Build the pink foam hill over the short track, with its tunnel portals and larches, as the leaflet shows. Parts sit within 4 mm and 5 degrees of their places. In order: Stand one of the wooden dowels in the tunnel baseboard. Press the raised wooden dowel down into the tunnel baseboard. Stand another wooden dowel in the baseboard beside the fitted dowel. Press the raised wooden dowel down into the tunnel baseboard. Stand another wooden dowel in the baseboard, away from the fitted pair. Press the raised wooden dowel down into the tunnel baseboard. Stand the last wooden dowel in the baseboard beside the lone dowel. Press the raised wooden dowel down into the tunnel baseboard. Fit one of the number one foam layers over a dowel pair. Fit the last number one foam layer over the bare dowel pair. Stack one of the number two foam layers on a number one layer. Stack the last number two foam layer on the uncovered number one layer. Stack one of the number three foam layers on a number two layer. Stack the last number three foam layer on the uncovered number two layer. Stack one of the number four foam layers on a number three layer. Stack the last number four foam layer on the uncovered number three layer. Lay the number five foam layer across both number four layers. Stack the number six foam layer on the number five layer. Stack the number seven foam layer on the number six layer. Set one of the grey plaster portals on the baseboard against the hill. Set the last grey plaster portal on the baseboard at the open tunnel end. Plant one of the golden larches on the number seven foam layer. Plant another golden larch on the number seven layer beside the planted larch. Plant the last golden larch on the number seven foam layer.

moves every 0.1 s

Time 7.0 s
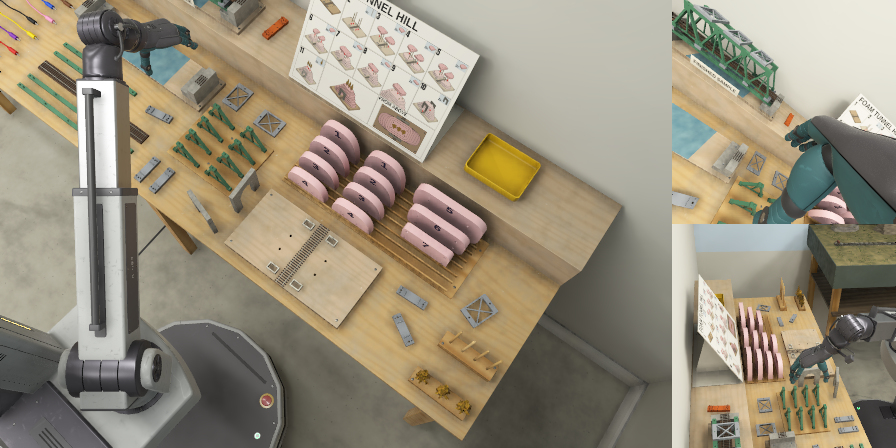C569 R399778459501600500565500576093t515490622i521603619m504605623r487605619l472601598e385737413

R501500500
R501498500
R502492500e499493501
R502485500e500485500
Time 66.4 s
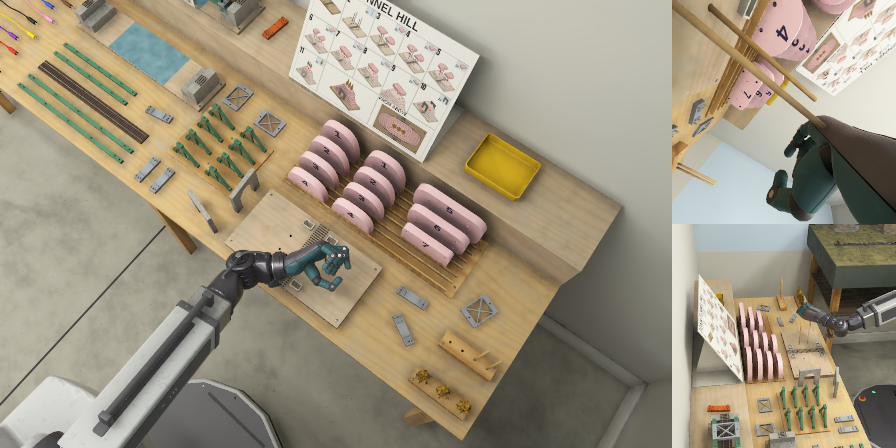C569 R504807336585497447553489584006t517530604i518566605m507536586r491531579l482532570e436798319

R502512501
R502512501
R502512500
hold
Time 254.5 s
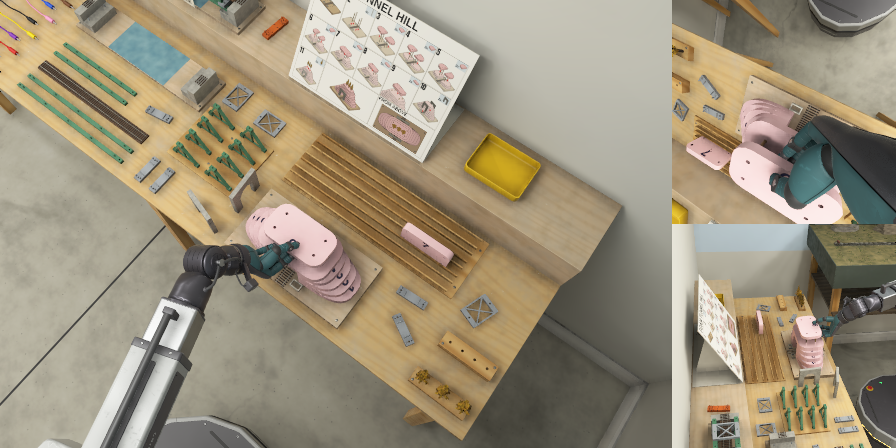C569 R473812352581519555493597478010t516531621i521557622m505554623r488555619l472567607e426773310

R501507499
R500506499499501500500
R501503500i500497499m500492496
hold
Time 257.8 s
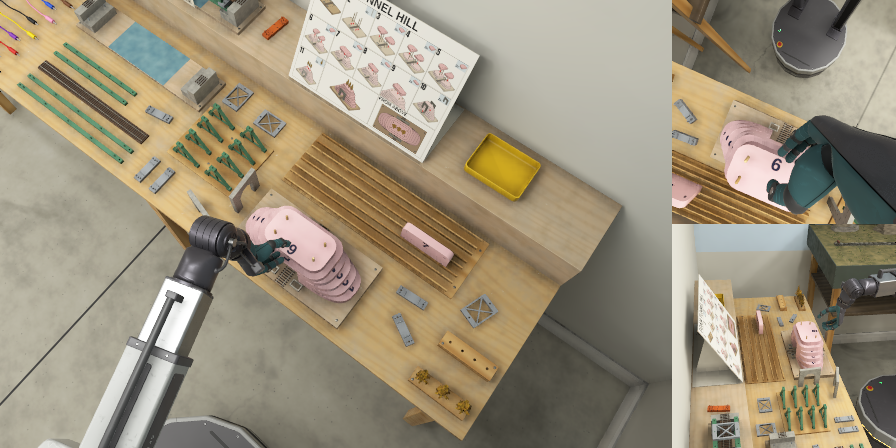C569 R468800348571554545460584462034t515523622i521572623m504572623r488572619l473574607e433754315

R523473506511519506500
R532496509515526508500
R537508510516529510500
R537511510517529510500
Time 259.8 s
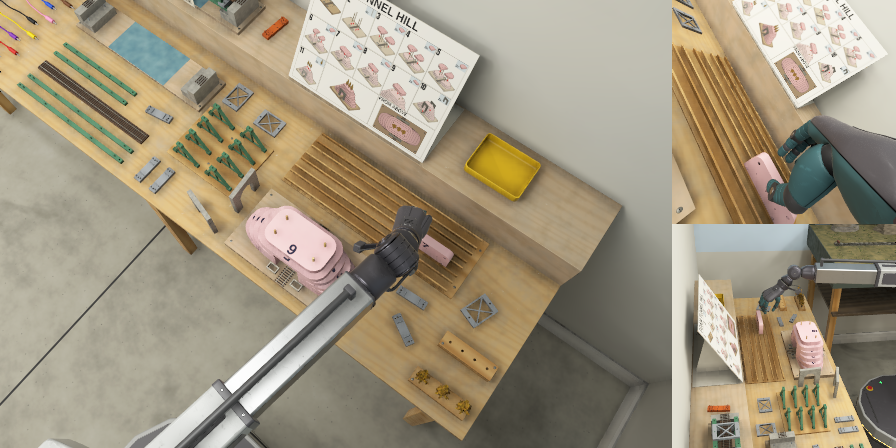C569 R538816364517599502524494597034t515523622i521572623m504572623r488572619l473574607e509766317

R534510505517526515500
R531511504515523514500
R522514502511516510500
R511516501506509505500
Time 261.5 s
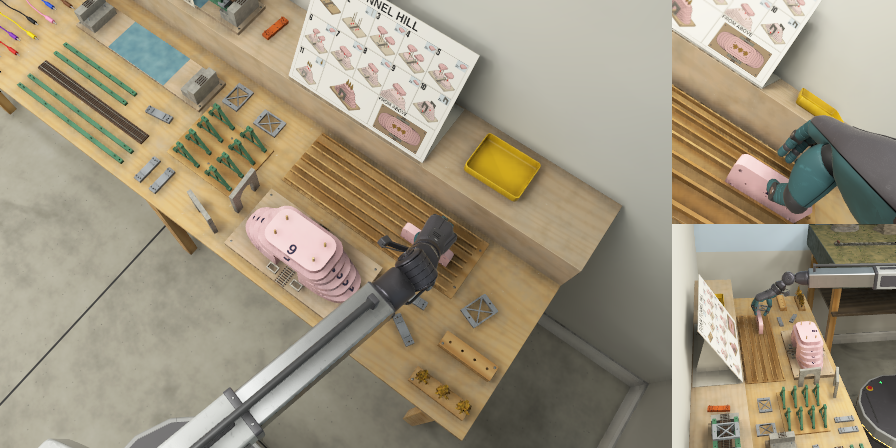C569 R551827367499598522560483578032t515524622i521572623m504570623r488572619l473570608e520779315

R501523499l500493500
R501521500t500504500i500498500m500495500r500496500l500501500
R501513500t500504500i500498500m500495500r500496500l500502500
Rt500504500m500495500l500498500
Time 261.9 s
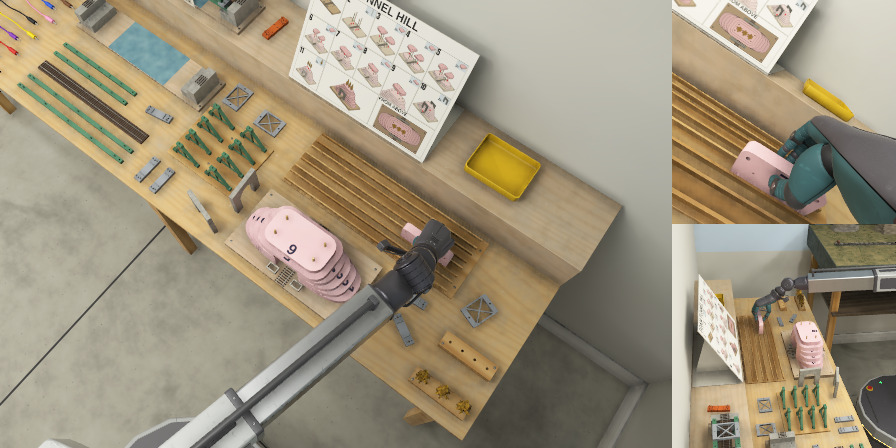C569 R551834367499598521560484578022t515530622i521569623m504564623r487566619l473568608e520786316

Rt500504500i500498500m500495500r500496500l500503500
Rt499500500i500498500m499500500r500496501
Rt500499500l500501500
Ri500498500r500496500l500501500
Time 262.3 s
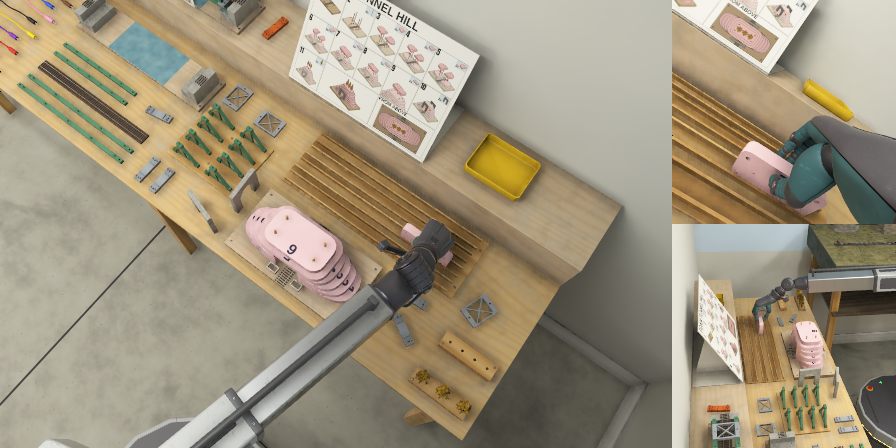C569 R551834367499598521560484578021t515529622i521567623m504564623r487563620l473569608e520786316

Rr500500499
Ri500498501
Ri500498501r500501500
Ri500496500
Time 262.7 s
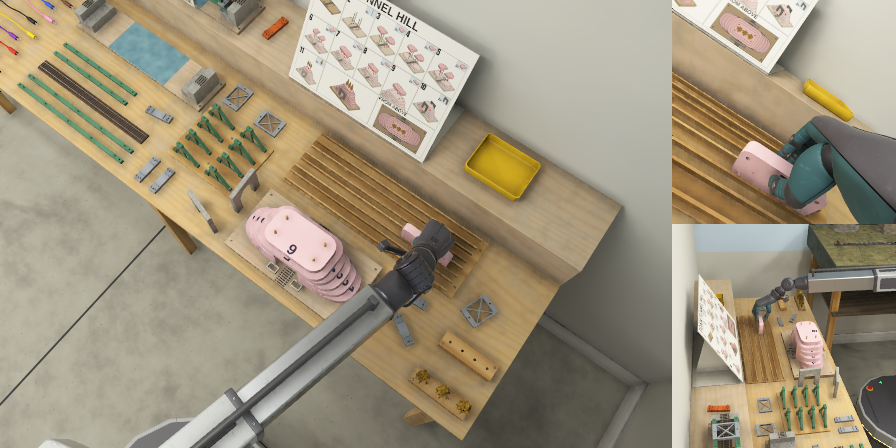C569 R551834367499598521560484578020t515529622i521565623m503564623r487563619l473570608e520786316

Ri500494499r500501500l500505500
Ri500494499
Rt500502500i500499500r501500500
Rt501509498i500498500m501498500
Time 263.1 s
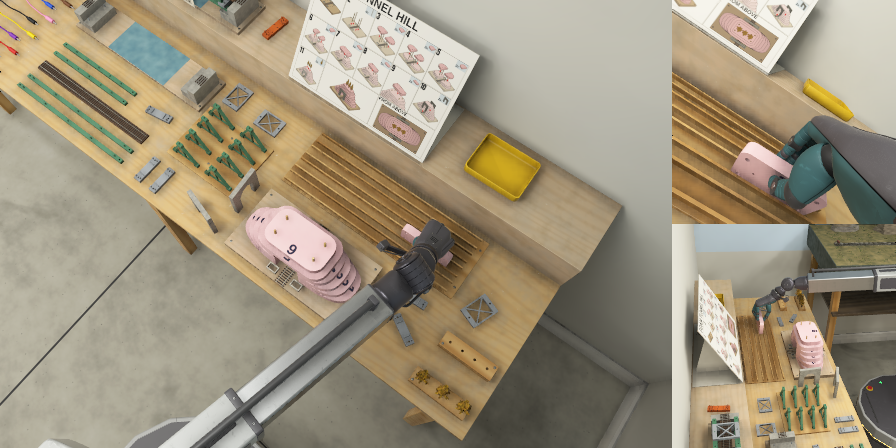C569 R551834367499598521560484578019t515529622i521561623m503564623r488564619l473575608e520786316

Rt501515495i500495499m501496499r500499500
Rt502518493i499492498m501495498r500498499
Rt501516494i499491498
Rt501515495i499489497m500495498
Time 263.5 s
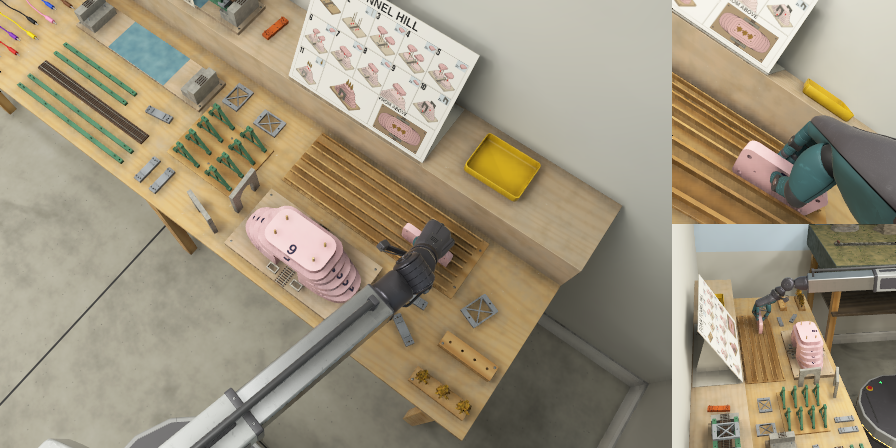C569 R551834367499598521560484578013t515534621i521561622m505561622r488562619l473575608e520786316

hold
hold
R500485500i500491498
R499471500499499499500
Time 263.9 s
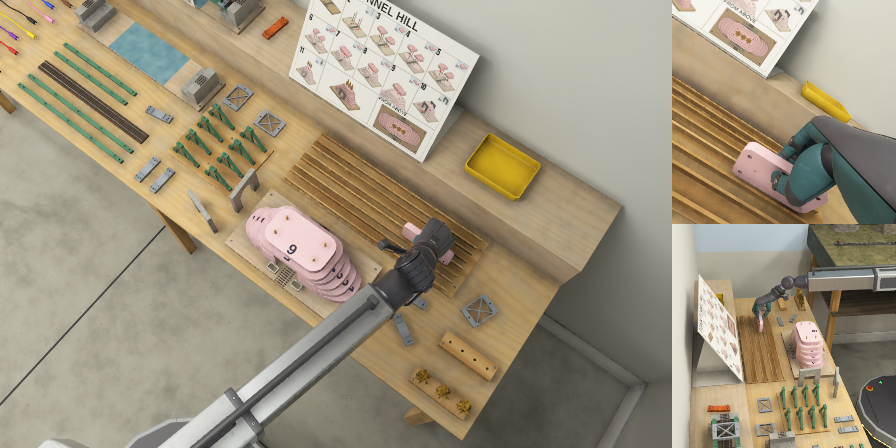C569 R551830367500598521560484578011t515535621i521560622m504561622r488562619l473575608e520784315

R492462499496494495500
R484461498492488491500
R477472498489482486500
R473484498487478483500
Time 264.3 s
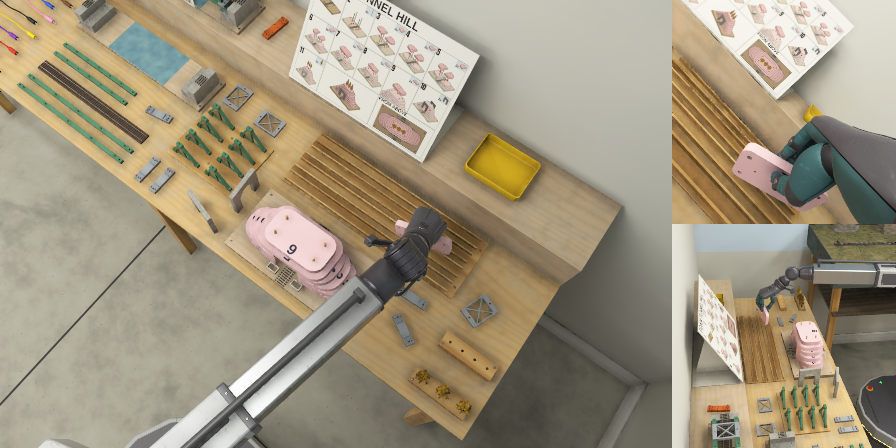C569 R544816366513599509540486590010t515535621i521559622m504560622r488562619l473575608e514770316

R472491497486477482500
R471492497485477482500
R471492497485477482500
R471491497486477482500
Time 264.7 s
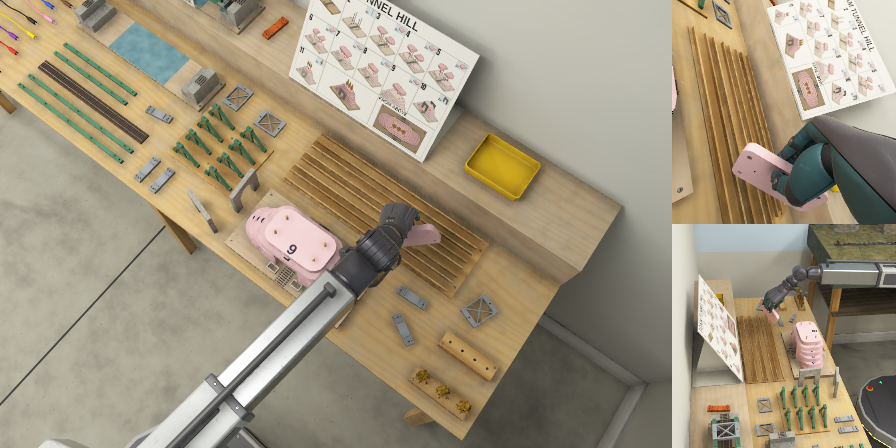C569 R532812364539592498505500600010t515535621i521559622m504560622r488562619l473575608e501764318

R471492496486476483500
R471492496485476483500
R472492495485477483500
R472492495486477483500
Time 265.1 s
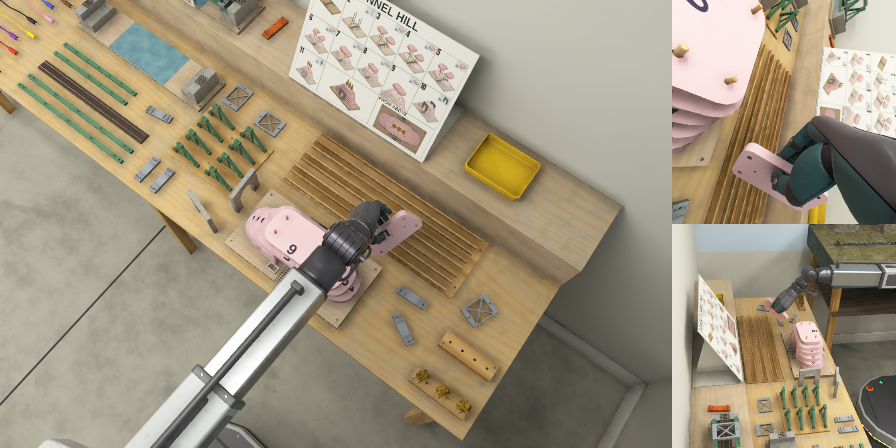C569 R520808362562578497473524593010t515535621i521559622m504560622r488562619l473575608e486760319

R472493494486476483500
R472493495486476483500
R472493494486476483500
R472493494485476483500t503514495m500496499
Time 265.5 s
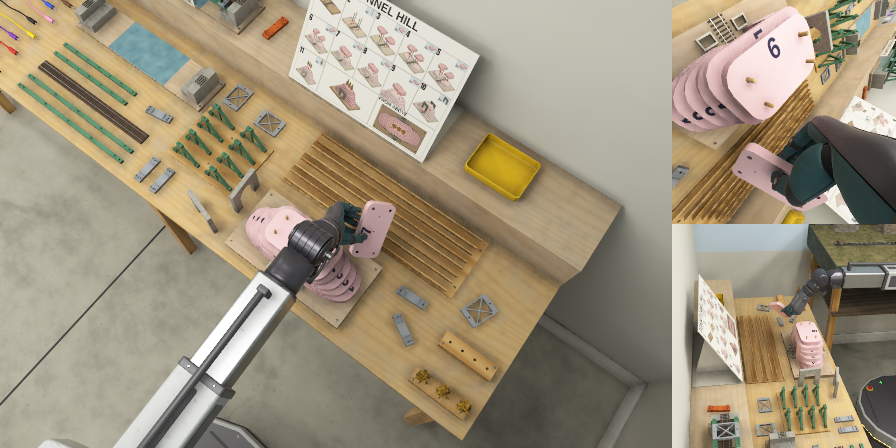C569 R509804359580560509453552572010t515535621i521559622m504560622r488562619l473575608e472758317

R473493494485476483500
R474492494486476483500
R473492493485476484500
R473492493485477484500
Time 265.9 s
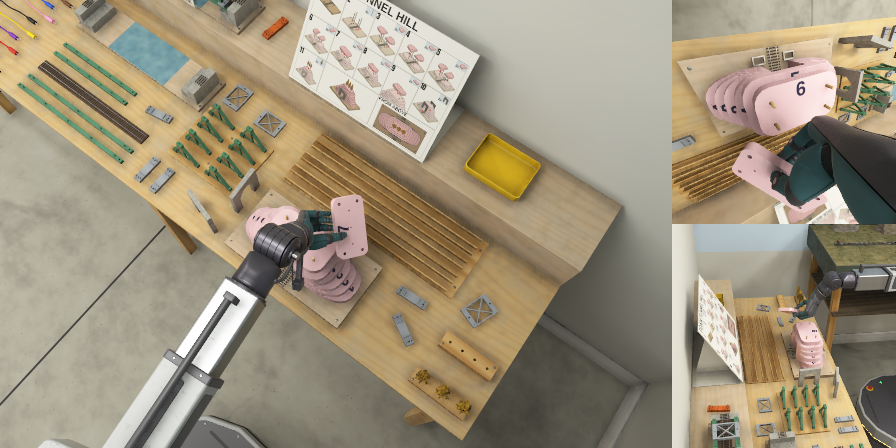C569 R497800357586543528449577539010t516535621i521559622m504560622r488562618l473575608e458757314

R474492493485477484500
R474492493485476484500
R475492493485476484500
R475491493485476484500
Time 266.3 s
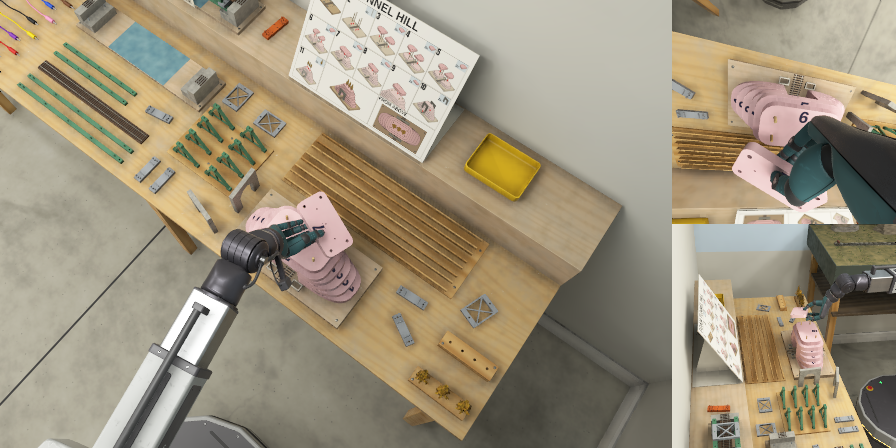C569 R485796355581530551463593504010t516535621i521559622m504560622r488562618l473575608e445755310

R475491493484476484500
R476494493485478485500
R481507495489482488500
R489520497492488492500
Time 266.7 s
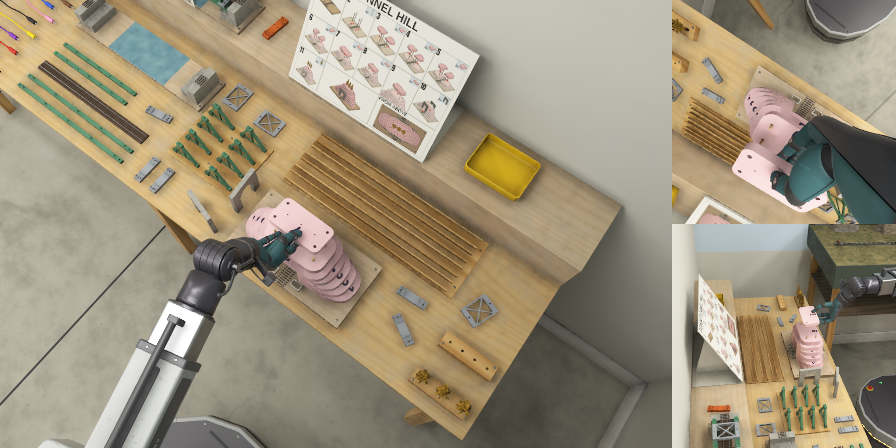C569 R475797353568527568485596478010t516535621i521559622m504560622r488562618l473575608e434756305

R496526499496494496500
R499525500
R501516500
hold
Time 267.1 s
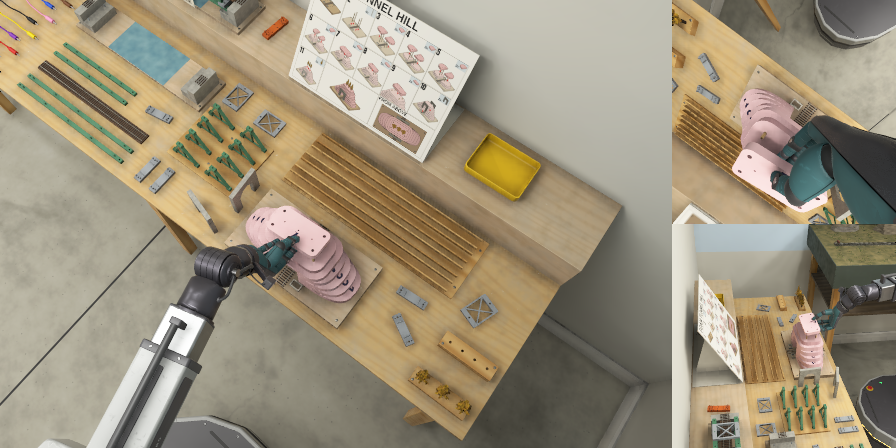C569 R474805353567526570488596475010t516535621i521559622m504560622r488562618l473575608e433764305

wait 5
R502500500
hold
hold
hold
R502503500500501502500
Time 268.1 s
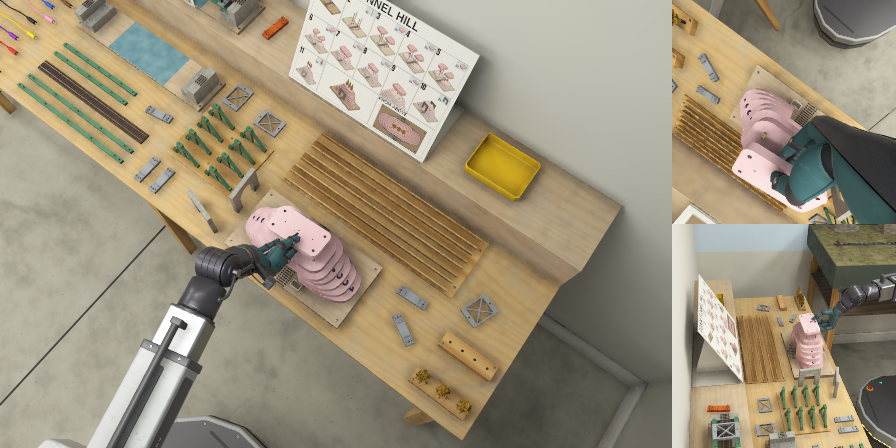C569 R474805353567527569488596475010t516535621i521559622m504560622r488562618l473575608e433764305

R503505500500502505500t501513496r500501500
R503506500500502505500
R502507500500502503500
R501507499
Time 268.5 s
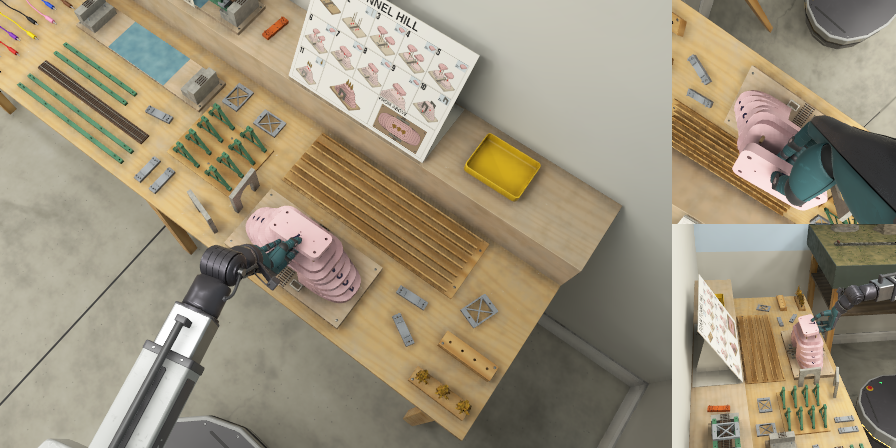C569 R475808353567530567482595476010t515534622i521559622m504560622r488563618l473575608e435765306

R501505499
R501505500
R501505500501500500500
R500504499502500499500
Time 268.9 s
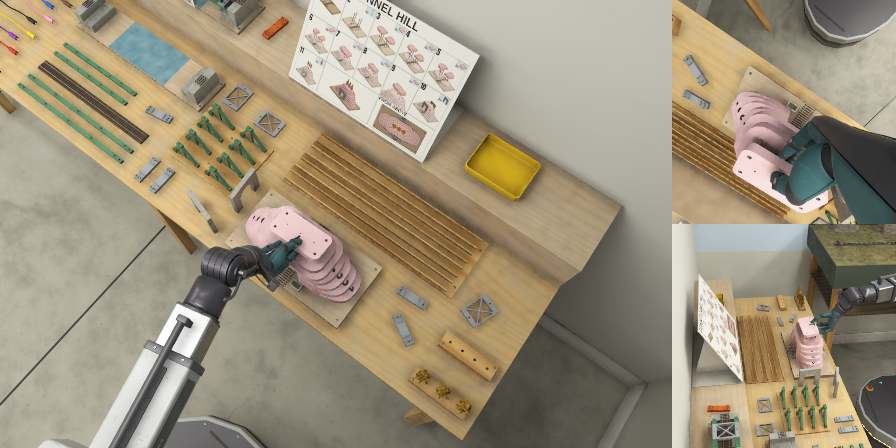C569 R475810353568530567482595476010t515534622i521559622m504560622r488563618l473574608e435767305

R500504499503500498500t502514495
R501504499503500498500
R502503499
R502502500501500499500
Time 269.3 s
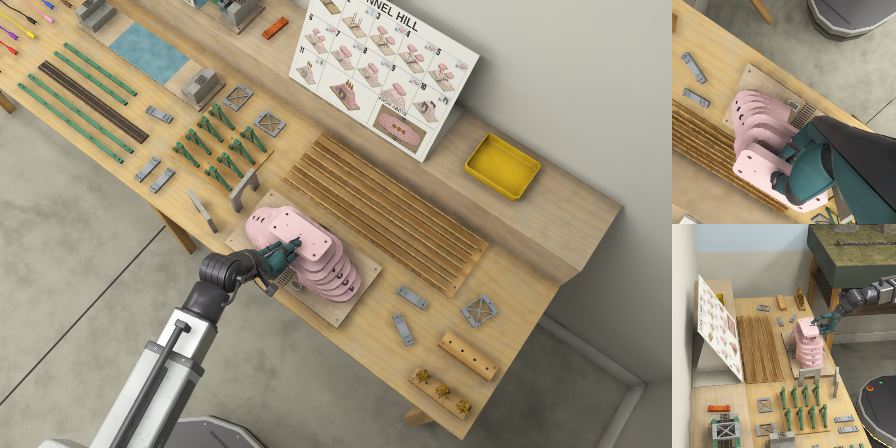C569 R474811353568526569484597480010t515534622i521558622m504559622r488563618l473574608e434769304

R501502501501500499500
R501502501501500499500
R502502501501500499500
R501502500
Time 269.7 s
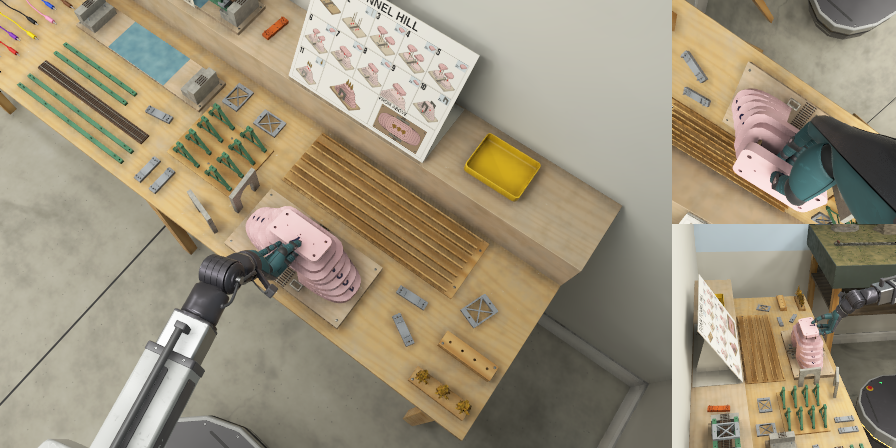C569 R474811353568524569485597481010t515534622i521558622m504559622r488563618l473574608e433770303

R501502499
hold
hold
R502501500
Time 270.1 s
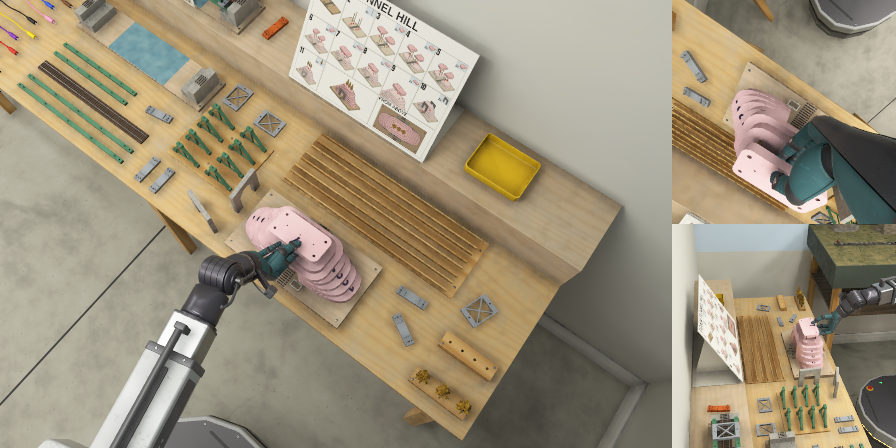C569 R474811353568524569485597482010t515534622i521558622m504559622r488563618l473574608e433770303

hold
hold
hold
hold
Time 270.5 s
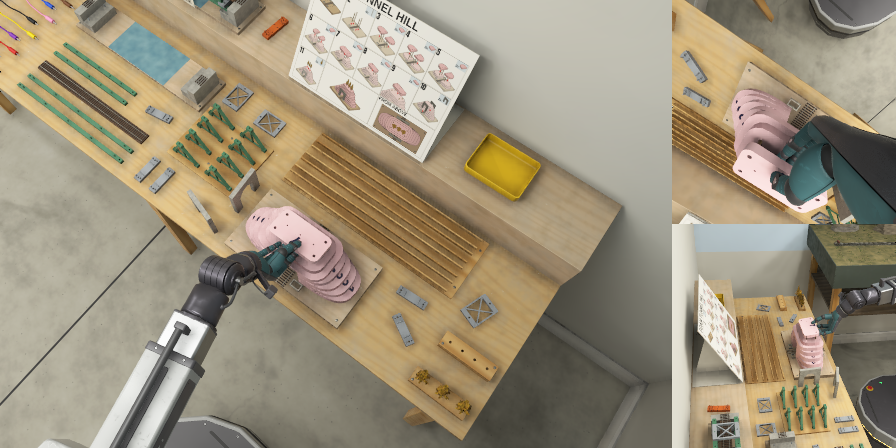C569 R474811352568524569485597482010t515534622i521558622m504559622r488563618l473574608e433770303

Rt501507498i500496499m500499500l500501500
Rt500499500i500499500m500499500l501500500
Ri500501500m500501500r500501500l500501500
hold
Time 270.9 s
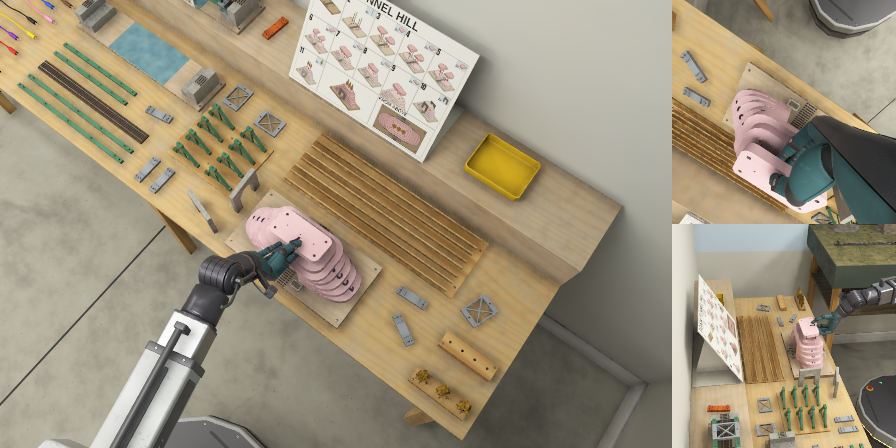C569 R474811352568524569485597481013t515531622i521559622m504559622r488563618l473573608e433770303

R502498501499500501500t500501499i500502500m500502500r500502500l500502500
R502495502497500503500t500501499m500503500r500502500l500503500
R503495502494500505500t500497500i500505501m500506500r500505500l500506499
R504495502492500508500t500492499i500512500m500511500r500509501l499509498
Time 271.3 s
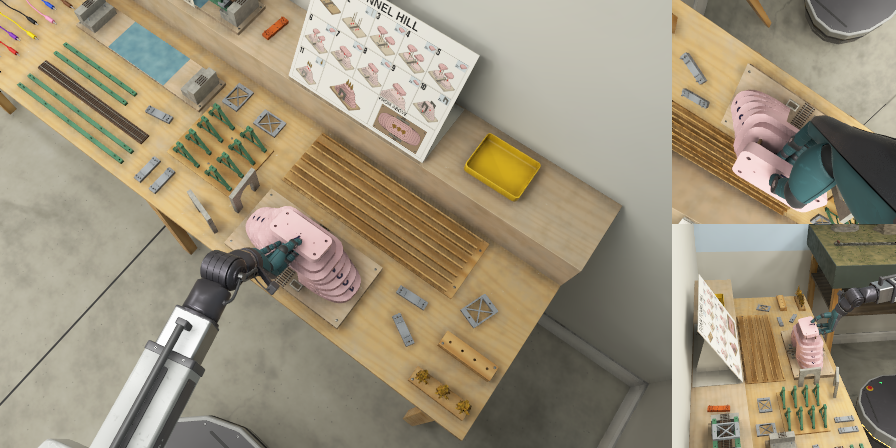C569 R475810353567530568481595477017t515530622i521562623m504563622r488566618l473577607e435767305

R503495502491500510500t500490500i500512500m500510500r500510501l499509498
R503496502491500510500t500494500i500507500l499508498
R502498501491500509500t500498500r500502500l500506498
R500499498492500508500t500501500l500504499
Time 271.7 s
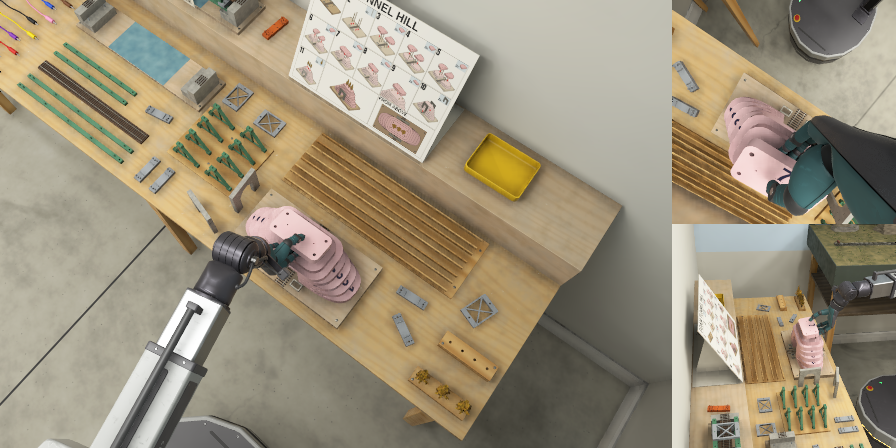C569 R475809353562548562468588465035t515522622i521572623m504572622r488575619l472585606e441760312

R495500494495500505500r500498500
R493500492497500503500m500500501r500498500l500499500
R493501491496500504500l500497501
R495502493494500506500l500497501
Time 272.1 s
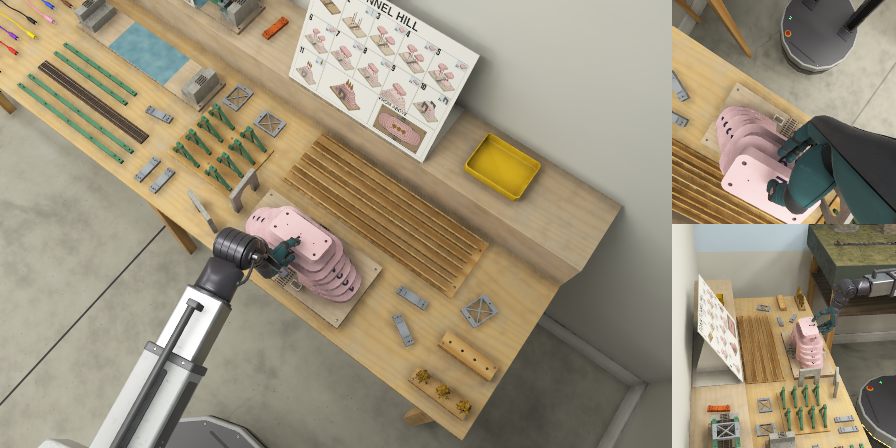C569 R472809350558556559462583459035t515523622i521572623m504573623r488573619l472586605e441758312

R498506496494500506500l500497501
R501508499495500505500l500497501
R502507500l500497501
R501502499499500501500l500497501
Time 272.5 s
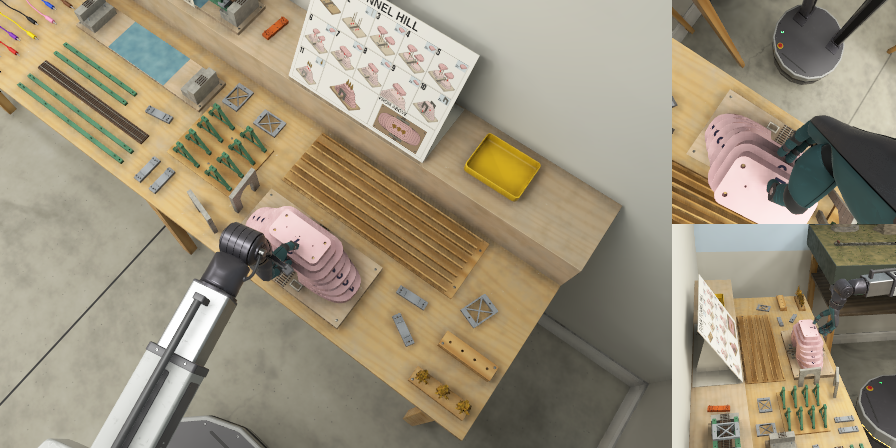C569 R471812349554564555457577453034t515523622i521572623m504572623r488573619l472582606e444759314

R496493494
R493486489l500497501
R495489491
R499496497l500497500
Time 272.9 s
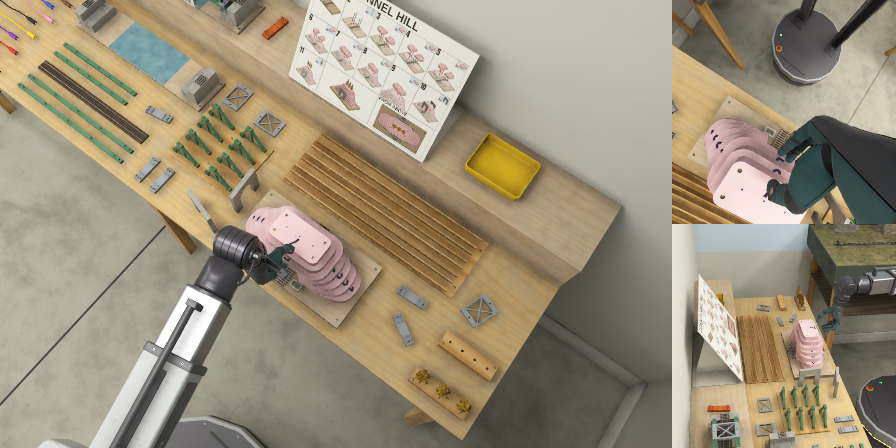C569 R469808346554564555457577453034t515523622i521572623m504572623r488573619l472579607e442756311

Rl500497500
hold
R501500500l501497501
Rl500498501
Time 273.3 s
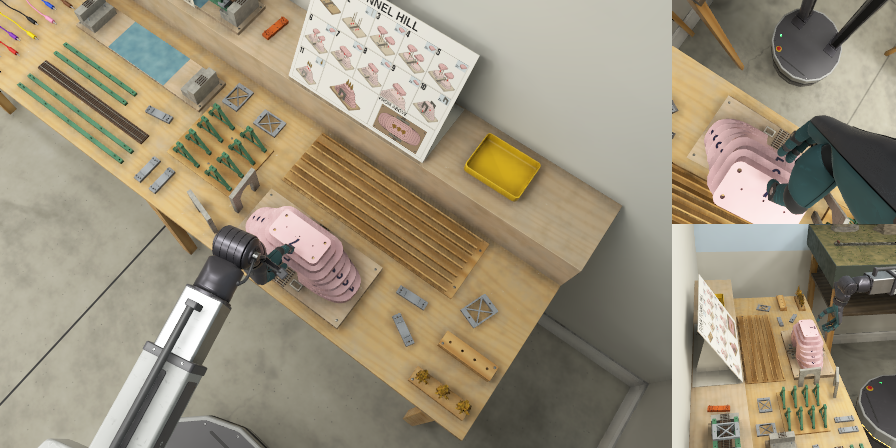C569 R469808346554564555457577453034t515523622i521572623m504572623r488573619l472576607e442756311

hold
hold
Rt500499500i500501500m500499499
Rt500492502i499509500m500491496r500495499l501499500
Rt500481502i497520498m501481488r500484494l503488499
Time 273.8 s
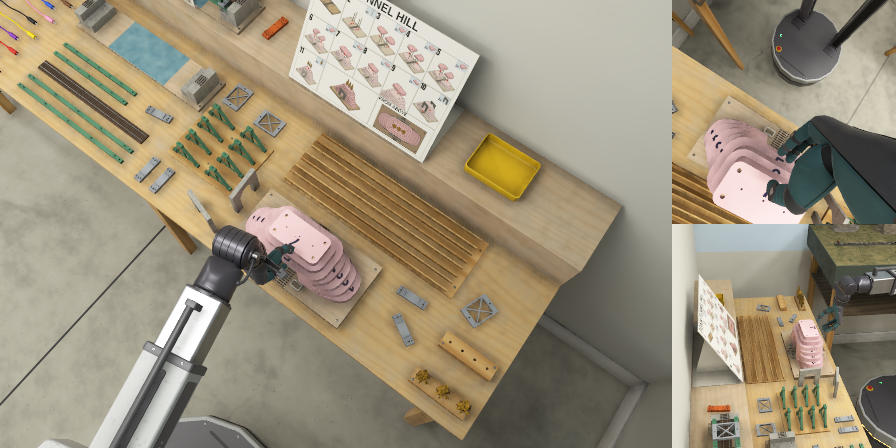C569 R469808346554564555457577453036t515521622i521575623m504570622r488572619l472574608e441756311

Rt500472500i495527496m502469473r502469478l507470489
Rt500474498i495522495m502476472r503468468l508463473
Rt500484498m501484477r503477471l506472466
Rl503488475
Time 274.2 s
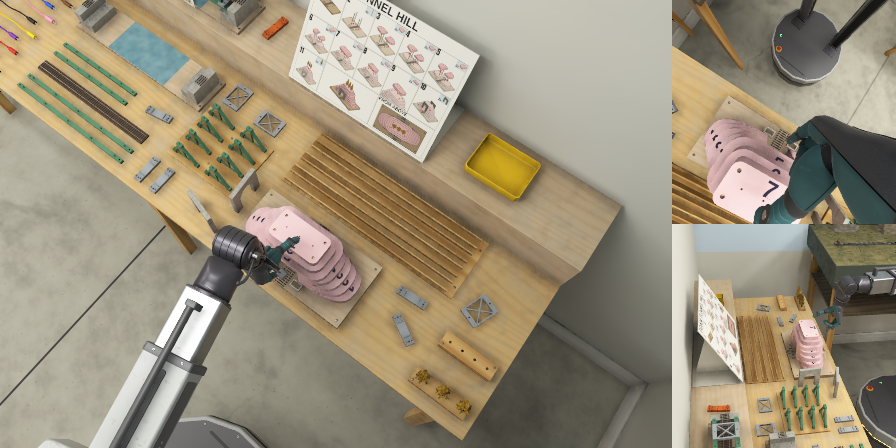C569 R469808346554564555457577453064t515492622i515602619m506539593r490536590l480536585e441756311

Rm500497494r500497494l502497489
Rr501498493l501499495
R496500503502503501500
R488500508505508503500
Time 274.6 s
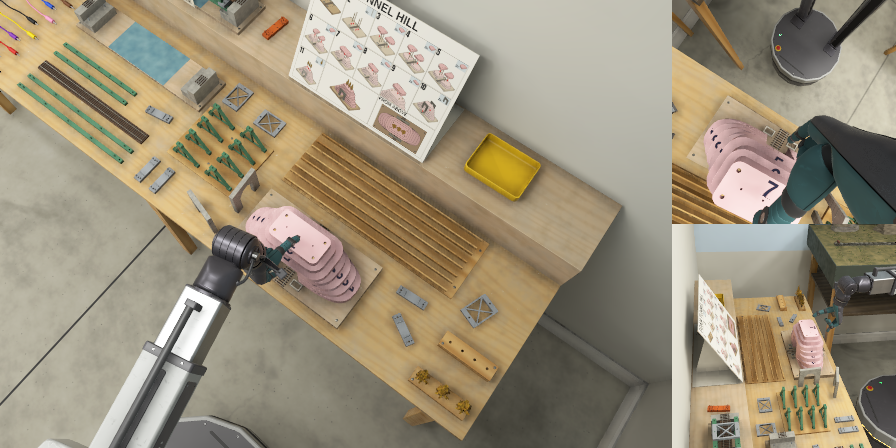C569 R469808346555564554457577453064t515491622i515603619m506537587r491533581l481532572e441756312

R477501515510515505500r500499498
R467504523515522507500
R461506528517527510500
R459506530518528512500
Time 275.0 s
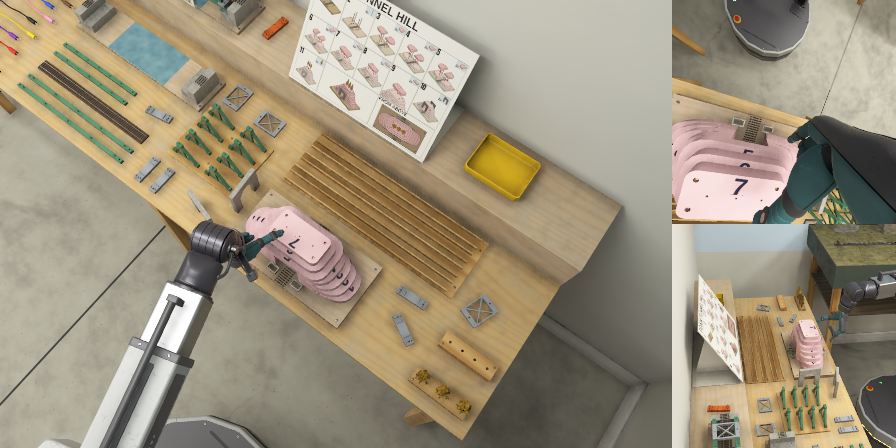C569 R455810355565559548439578486065t515490622i515603619m506536587r491532578l481532571e431758315

R459506531518528515500
R460506531518527517500
R462505530518526519500
R462504530517526520500
